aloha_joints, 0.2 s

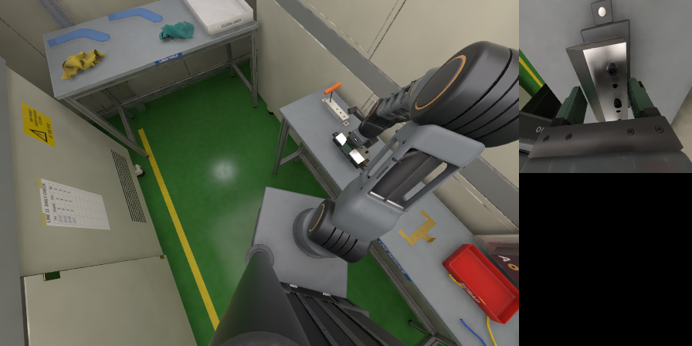R joints 17 24 121 0 35 -60, 424 -113 58, 0 0 -100, 68 -74 0, 66. Torso joints 516. Base. Camera -6 179 667, 35 8 -93, 22 -98 0
[0.300, 0.414, 2.118, -0.006, 0.611, -1.039, 0.71, 0.516, 0.000, 0.000, 0.000]

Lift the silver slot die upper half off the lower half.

[0.299, 0.418, 2.116, -0.013, 0.617, -1.032, 0.28, 0.515, 0.000, 0.000, 0.000]
